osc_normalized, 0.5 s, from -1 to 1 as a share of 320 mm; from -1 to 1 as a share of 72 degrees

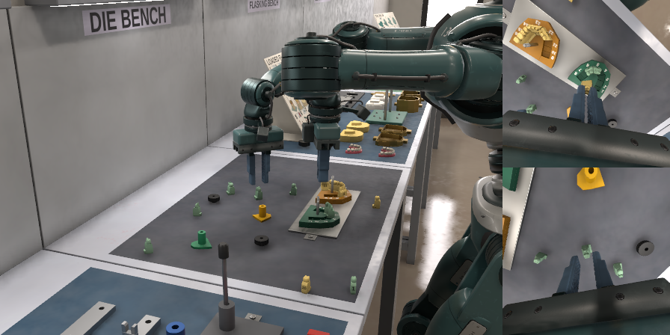R 515 55 913, -1 0 -100, 76 65 0, 22. L 343 122 965, 0 1 -100, -38 92 0, 6. Base. Camera 100 1180 1355, 34 -88 -33, -93 -36 -1

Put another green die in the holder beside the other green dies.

[0.000, 0.000, 0.000, 0.000, 0.000, 0.000, 0.60, -0.013, -0.273, -0.065, -0.001, -0.001, -0.062, 1.00, 0.000, 0.000, 0.000]
